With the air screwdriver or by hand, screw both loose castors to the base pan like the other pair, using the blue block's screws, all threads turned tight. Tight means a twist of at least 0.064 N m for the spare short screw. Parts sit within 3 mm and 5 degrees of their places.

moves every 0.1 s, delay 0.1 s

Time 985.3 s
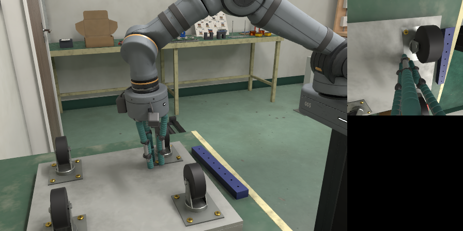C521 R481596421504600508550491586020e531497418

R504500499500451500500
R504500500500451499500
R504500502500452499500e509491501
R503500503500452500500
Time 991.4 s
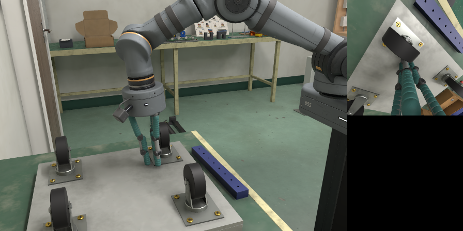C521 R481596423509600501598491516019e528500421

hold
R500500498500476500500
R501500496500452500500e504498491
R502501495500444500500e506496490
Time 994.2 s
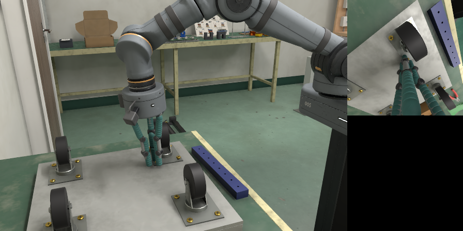C521 R481596423509600503593490535014e529500420

R499500501500512500510
R499500500500502500505
hold
hold
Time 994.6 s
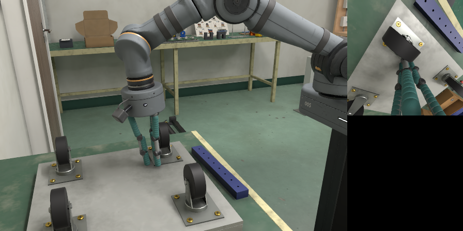C521 R480596423509600501598491516019e528501421

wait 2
R501501498500477500500
R501501496500455500500
R502501495500447500500
R502501495500446500500e508492491
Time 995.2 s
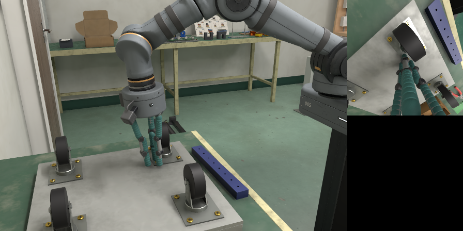C521 R481596423508600504588491547020e529499420

R503500496500446500500e510492492
R505500498500446500500
R505500500500446500500
R505500501500450499500
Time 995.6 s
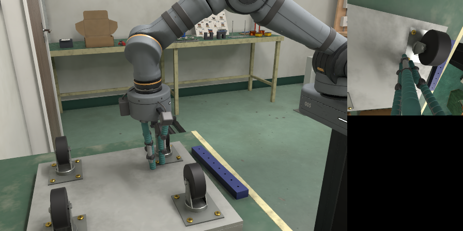C521 R482596421503600509535491593019e533495417

R503500501500470499500
R500500501500491500481
R499500500500500500500
R500500499500502499500
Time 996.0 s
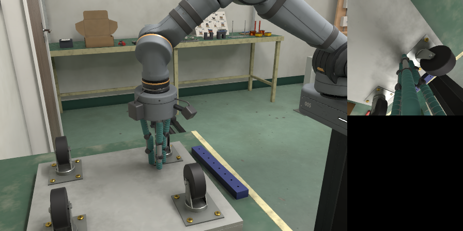C521 R483596421498600509478491597018e535491417

R500500499500503500500
R500500499500506500500
R498500499500523500500
R497500499500542500500
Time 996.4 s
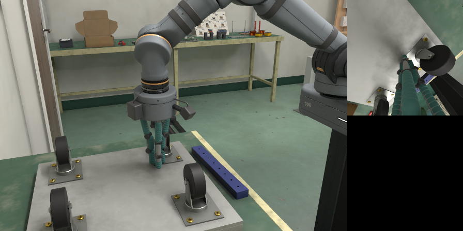C521 R483596422498600509483490598015e535492417

R496500499500551500500
R496500499500553501500
R495500500500554502500
R497500503500554501500e496512506
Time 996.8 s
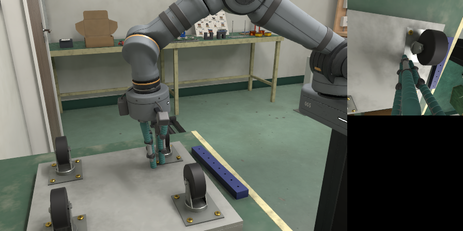C521 R482596422506599508550490586015e530497417

R498500504500553500500
R500500504501549500500
R501500503501531500500
R501500501500511500510
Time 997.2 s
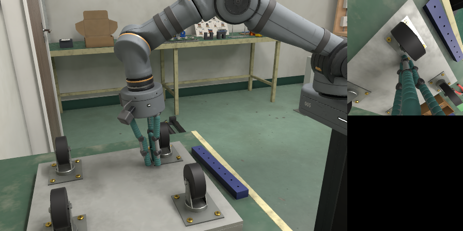C521 R480596423509600502596490526014e528501420

R502500500500502500505
hold
hold
hold
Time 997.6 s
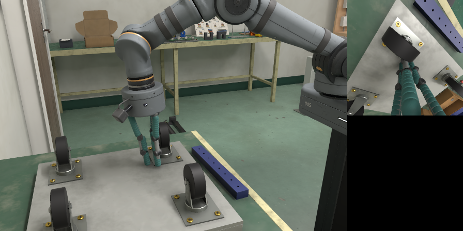C521 R481596423509600501598491516019e529501421

hold
R500501499500479500500
R500501497500458500500
R501501496500451500500
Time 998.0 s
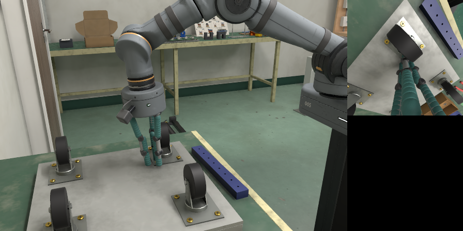C521 R481596423509600503593491536019e529501420

R502501497500451500500
R503500497500451500500
R503500498500455500500
R502500498500473500500
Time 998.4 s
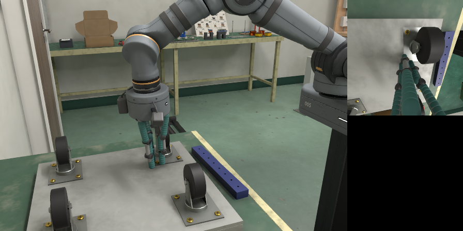C521 R482596422504600508544491589019e531496417

R501500499500492499481
hold
R500501501500502500500
R500500501500503500500
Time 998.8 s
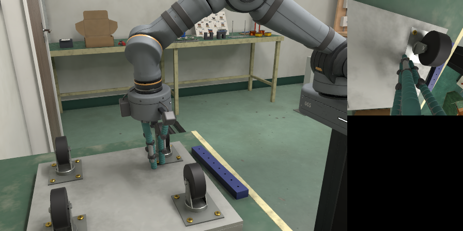C521 R482596421503600509530490595016e532495417

R500500501500506500500
R499500501500520500500
R498500502500536500500e497512502
R497500502500543500500
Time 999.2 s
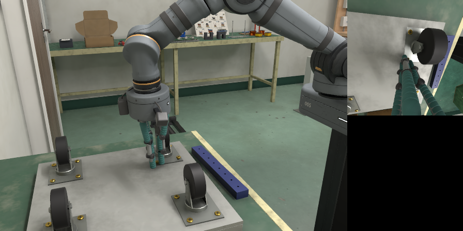C521 R482596422505600508550490586014e531496417

R498500503501544501500
R498500503501545501500
R499500503500542500500
R499500502500526500500
